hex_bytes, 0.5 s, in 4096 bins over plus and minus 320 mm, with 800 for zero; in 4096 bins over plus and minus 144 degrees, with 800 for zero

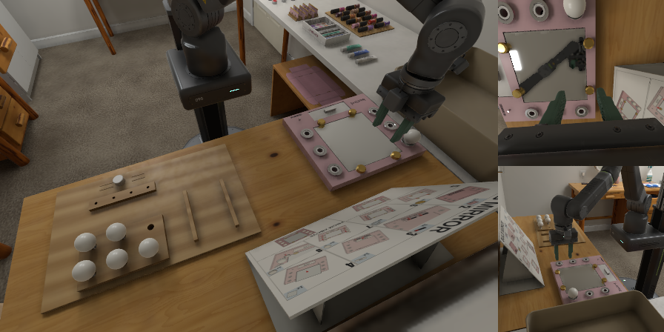R 316 407 398, 0 100 0, 41 0 -91, 48. Base. Camera 553, -2 81 59, 100 3 0

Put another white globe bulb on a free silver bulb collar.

4997E27F77FF8015F08FE800800800
